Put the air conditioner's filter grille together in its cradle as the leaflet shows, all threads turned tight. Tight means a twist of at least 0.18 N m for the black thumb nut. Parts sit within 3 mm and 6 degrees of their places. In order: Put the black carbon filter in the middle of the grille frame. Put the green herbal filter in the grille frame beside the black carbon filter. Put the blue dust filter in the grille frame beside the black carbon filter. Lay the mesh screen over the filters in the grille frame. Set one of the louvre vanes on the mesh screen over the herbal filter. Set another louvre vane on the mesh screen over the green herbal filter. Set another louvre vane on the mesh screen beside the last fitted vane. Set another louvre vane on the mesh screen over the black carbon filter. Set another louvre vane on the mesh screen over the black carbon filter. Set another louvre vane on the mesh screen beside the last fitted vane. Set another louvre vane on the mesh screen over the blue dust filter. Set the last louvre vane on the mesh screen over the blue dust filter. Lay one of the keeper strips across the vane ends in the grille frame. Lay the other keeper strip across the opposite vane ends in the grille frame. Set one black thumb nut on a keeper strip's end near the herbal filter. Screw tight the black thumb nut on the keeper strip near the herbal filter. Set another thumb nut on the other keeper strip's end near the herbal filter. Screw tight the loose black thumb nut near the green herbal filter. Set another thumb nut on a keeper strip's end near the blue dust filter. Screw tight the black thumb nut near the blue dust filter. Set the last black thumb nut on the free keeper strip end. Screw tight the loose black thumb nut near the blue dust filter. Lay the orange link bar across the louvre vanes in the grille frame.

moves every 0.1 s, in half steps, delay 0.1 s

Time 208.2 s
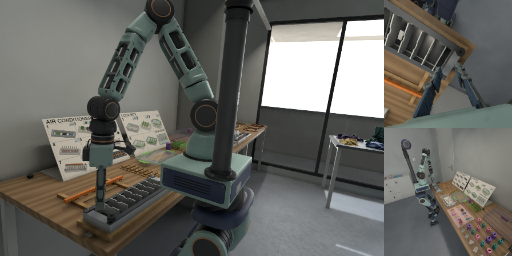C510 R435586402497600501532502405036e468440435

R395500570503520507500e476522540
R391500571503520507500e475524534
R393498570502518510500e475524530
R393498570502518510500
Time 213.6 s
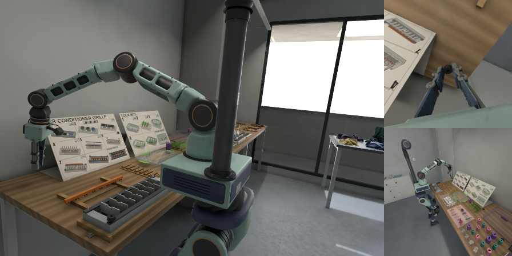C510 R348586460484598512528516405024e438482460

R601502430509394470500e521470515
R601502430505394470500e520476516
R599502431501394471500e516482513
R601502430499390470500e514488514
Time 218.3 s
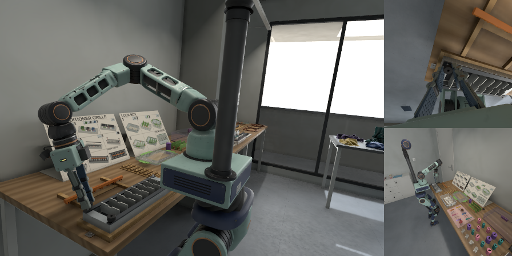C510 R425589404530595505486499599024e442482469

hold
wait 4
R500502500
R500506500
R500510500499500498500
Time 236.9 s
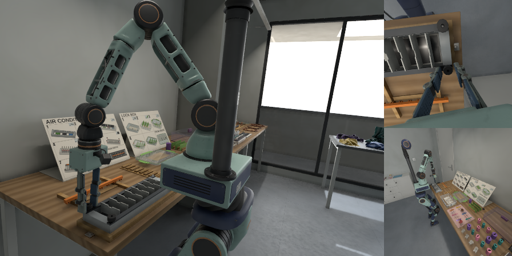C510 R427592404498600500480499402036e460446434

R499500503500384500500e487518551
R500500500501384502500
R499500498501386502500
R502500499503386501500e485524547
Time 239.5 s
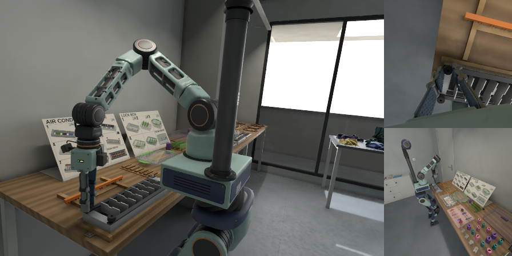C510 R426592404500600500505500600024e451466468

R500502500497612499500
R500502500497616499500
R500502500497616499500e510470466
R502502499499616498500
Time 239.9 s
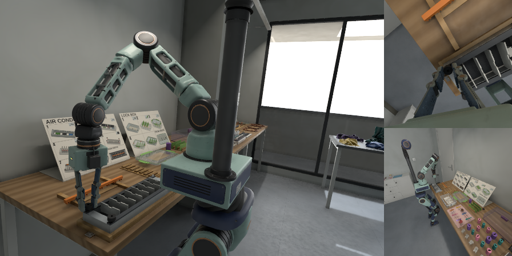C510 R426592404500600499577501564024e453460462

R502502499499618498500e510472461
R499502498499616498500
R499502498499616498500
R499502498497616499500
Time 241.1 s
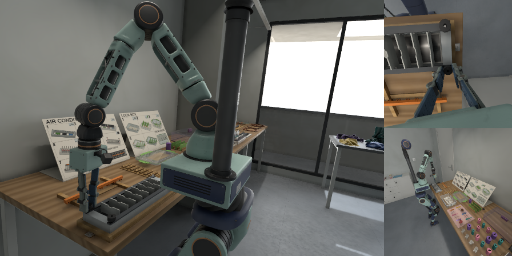C510 R427592404499600499464499407024e460446434

R500502500497616499500
R500502500497616499500
R500502500499616498500
R500502500499614498500e509498464
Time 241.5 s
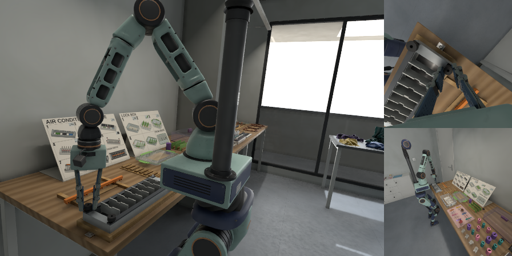C510 R426592404499600499405499470024e463444426

R500502500499616498500
R500502500499614498500
R500502500499592498500
R500502500499566498512
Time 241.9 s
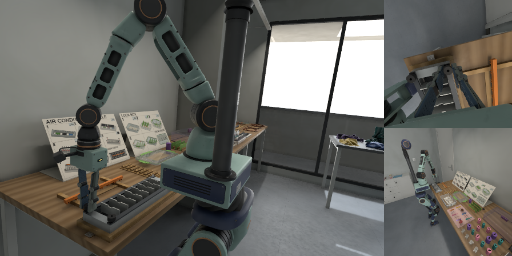C510 R426592404499600500415499552024e465444418

R502502499500534500500
R502502499500510500500
hold
hold
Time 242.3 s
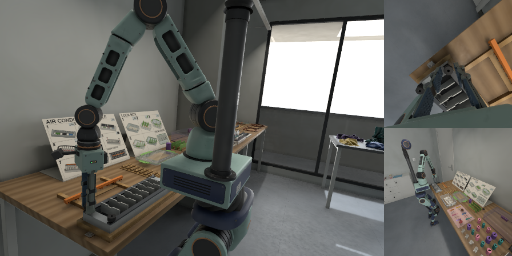C510 R427592404499600500435500576037e466444414

hold
R500500500500476500500
R500500500500448500500
R498500501501418502500
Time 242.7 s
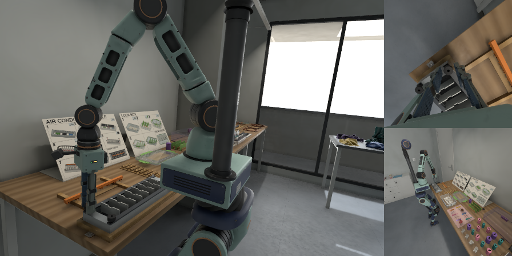C510 R427592404499600500430500571036e465444415

R498500501503396501500
R500500500503384501500
R500500500501384502500e489502541
R500500500501386502500
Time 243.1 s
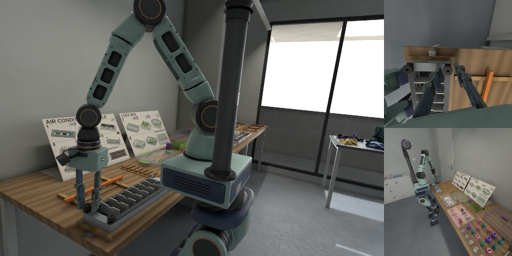C510 R426592404499600500400499506036e464444420

R500500500500384500500
R502500499502384499500
R500500500503386501500e488508544
R500500500501386502500
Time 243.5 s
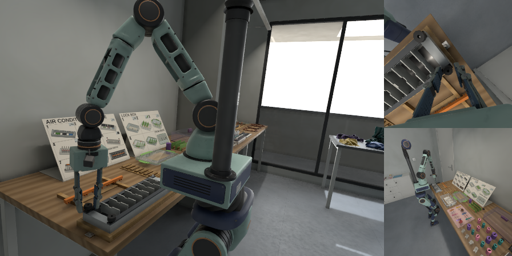C510 R426592404499600500432499427036e461445429

R498500501500384500500
R500500500500386500500
R500500500501386502500
R501500502503384501500
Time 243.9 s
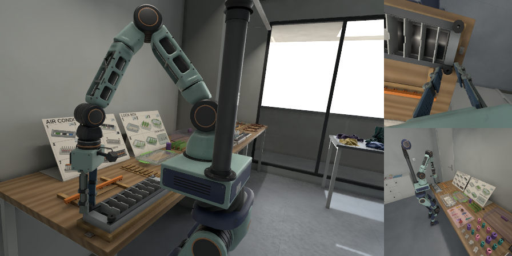C510 R426592404499600499512499401036e459448439

R500500500503382501500
R500500500501384502500e486524549
R500500500501384502500
R500502500503382501500
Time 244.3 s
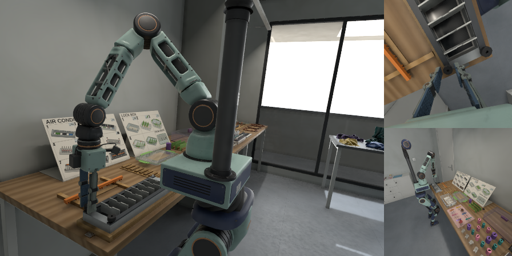C510 R426592404499600499584500446036e456451449

R500502500503386501500
R500500500500384500500e487532547
R500500500500384500500
R500500500501384502500
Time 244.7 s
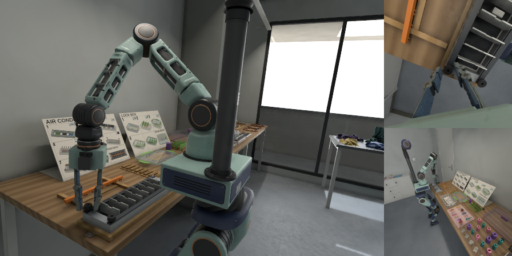C510 R426592404500600499595500531036e454458458

R500500500502384504500e490530534
R500500500503384501500
R500500500503388501500
R500500500501408502500
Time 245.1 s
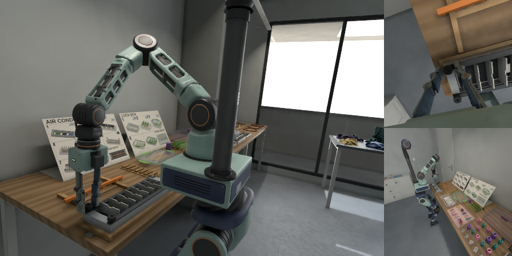C510 R426592404500600499537501593036e451464466

R500500500500436500464e497520519
R500502500500466500500
R500500500500490500500
hold
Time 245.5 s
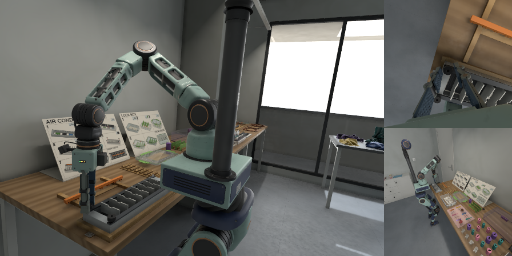C510 R426592404500600499486501599031e451468470

R500500500500500500500
hold
hold
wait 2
R502500499500524500500
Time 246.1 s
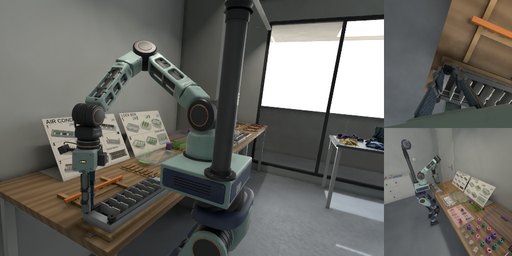C510 R426592404500600500485500599024e451468470

R502500499500554500500
R502500499499582498500e504480483
R502500499497604499500
R502500499497614499500
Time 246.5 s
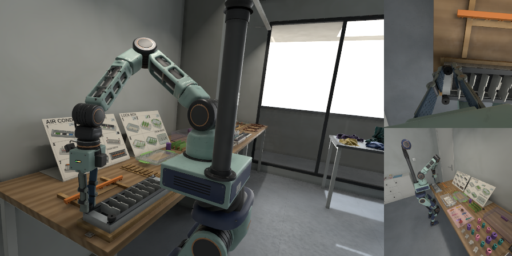C510 R426592404500600500522500597024e451465467

R501500497497616499500e509472470
R501500497497616499500
R501500497497616499500
R501500497497616499500
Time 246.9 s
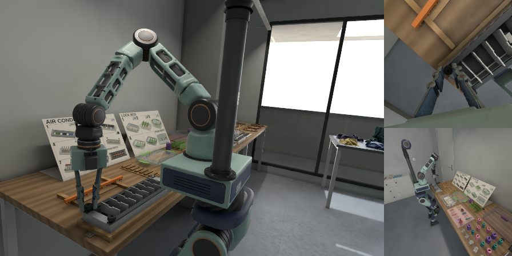C510 R426592405499600499589501546024e453459460

R501500497497616499500
R499500498497616499500e511478463
R498500496497616497500
R499500498497616497500
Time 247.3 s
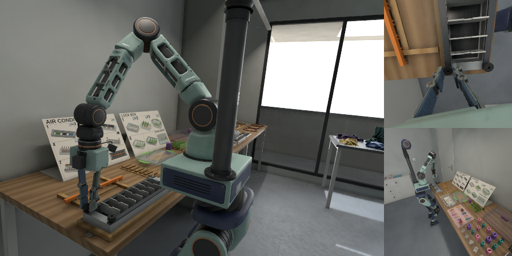C510 R427592405499600499592501461023e456453451

R499500498499618498500
R499500498499618498500
R499500498497618499500
R499500498497614499500
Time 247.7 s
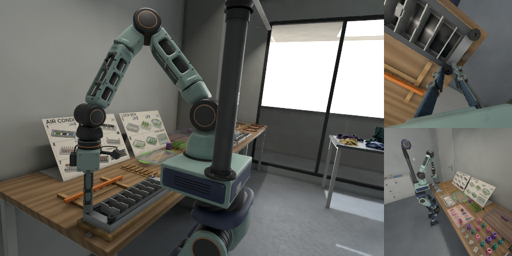C510 R427592404499600499528499404023e458448441

R500500500497614499500e511490465
R500500500497618499500
R500500500497616499500
R500500500497614499500
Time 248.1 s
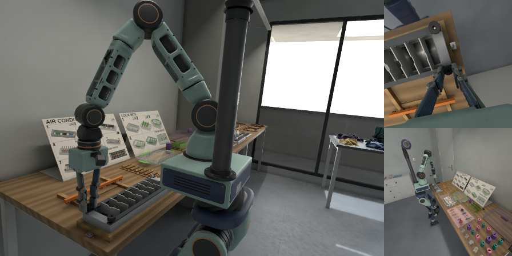C510 R427593404499600499443499418023e460446432

R500500500500616500500
R500500500500616500500e511496463
R500500500499614498500
R500500500499616498500
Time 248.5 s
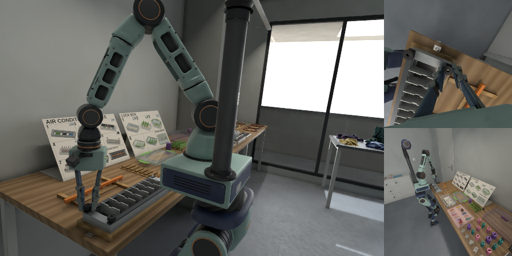C510 R426593404499600500400499490023e463444423

R500500500499610498500
R502500499499592498500
R503500501500566500513
R503500501500536500500
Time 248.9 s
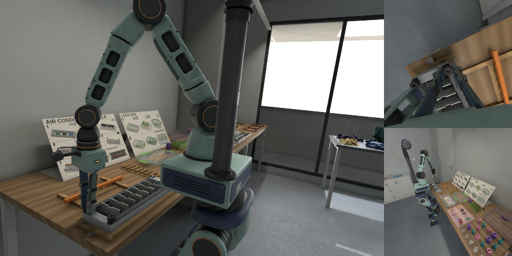C510 R426593404499600500424500565023e465444416

hold
R498500501
hold
hold
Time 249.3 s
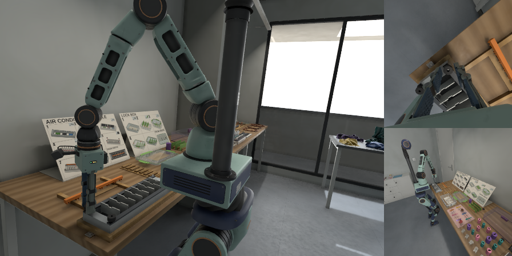C510 R426593404499600500436499576036e465444414

hold
R500500500500476500500
R500500500500446500500
R500500500500418500500
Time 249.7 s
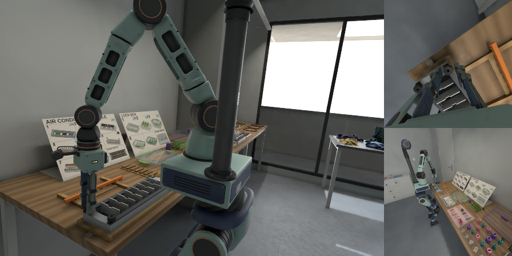C510 R426593404499600500426500568036e465444415

R500500500501396502500e490502539
R500500500501384502500
R500500500501384502500
R500500500501384502500
